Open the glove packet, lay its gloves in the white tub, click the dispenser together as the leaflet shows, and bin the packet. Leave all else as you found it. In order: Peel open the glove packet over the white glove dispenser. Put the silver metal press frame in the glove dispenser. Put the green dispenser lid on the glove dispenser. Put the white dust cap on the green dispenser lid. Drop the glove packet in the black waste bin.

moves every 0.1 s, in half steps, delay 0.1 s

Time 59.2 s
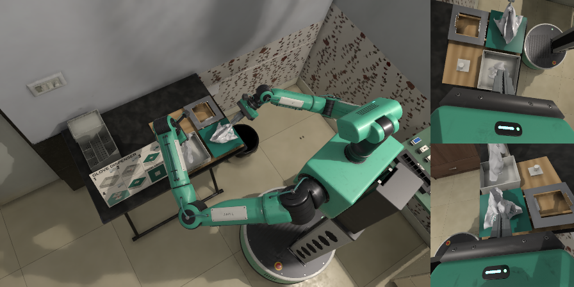C563 R536880469434564461449500586002e663867488 L481856436540588524552500414002e492835340

R510492504 L500504498
R522484511 L494512498
R537478519500502500500 L488522496500500502500
R549474528502506498500 L484532495
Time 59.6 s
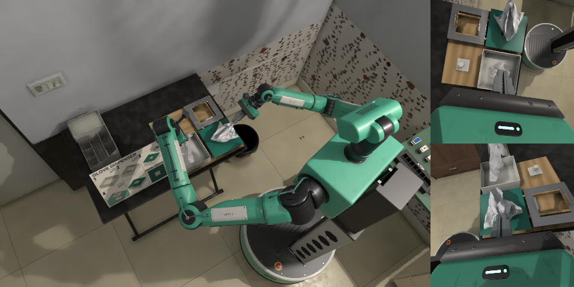C563 R538879470434564461449500586002e664867489 L480858436540588524552500414002e492836339

R557476532502512494500 L490540498
R563482536502520490500 L500544502
R563488538502526488500 L510548506
R563494538502530488500 L520548511
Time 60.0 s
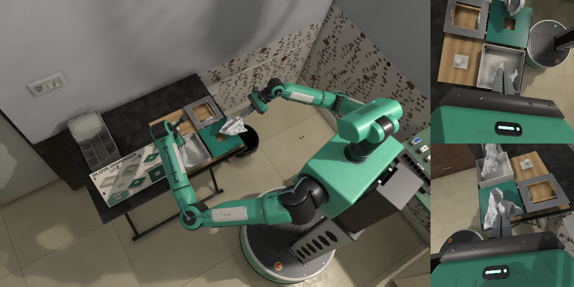C563 R550874477434568468458501591002e676864493 L478867436540589524552500414002e493838339

R565496538502530488500 L524550513500500500500
R565496538502530486500 L526550513
R563494538502532486500 L526550513
R563496536502530486500 L526550513
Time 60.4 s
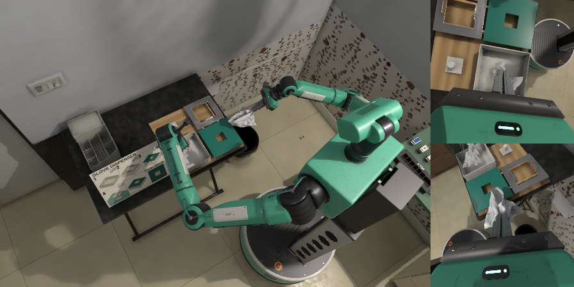C563 R564873486435575485480502598002e688860495 L482878439540589524551500414002e496843340

R561496536504528488500e538490499 L526546513500500502500
R555496532504526488500 L526546511e510514508
R541496521502520492500 L520544509500500504500
R526498513500512494500 L512542506498500504506
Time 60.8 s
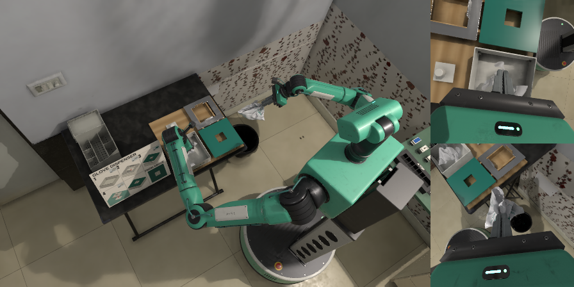C563 R577872494441580501502500600002e698858495 L487890442539589523551500414002e499848341

R512498506 L510536502498500504500
L506526502500500504517
L504514500
L502502498500500500513
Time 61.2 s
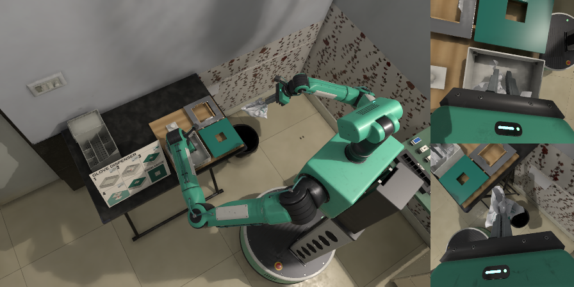C563 R580872497443582504507500600002e700856495 L489898443537590522551500414021e501850342

L498488496500500498500
L494474496500500498508
L490456492500500500500
L486440488500500504506
